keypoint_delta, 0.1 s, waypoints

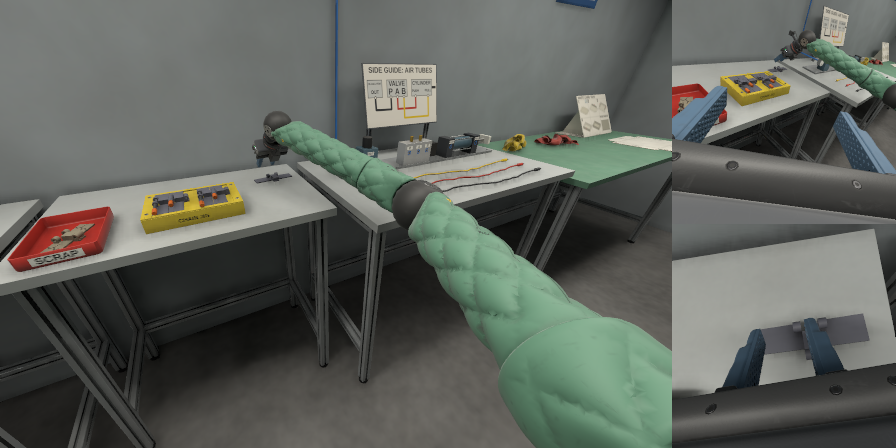R -260 305 985, -40 72 56, 82 0 58, 41. L -500 126 219, 30 7 95, 95 1 -30, 110. Base. Camera 1230, 0 50 87, 100 -1 0

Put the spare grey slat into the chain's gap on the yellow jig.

R516510517505500508508500503 L499500500501501499501500499 B500500500
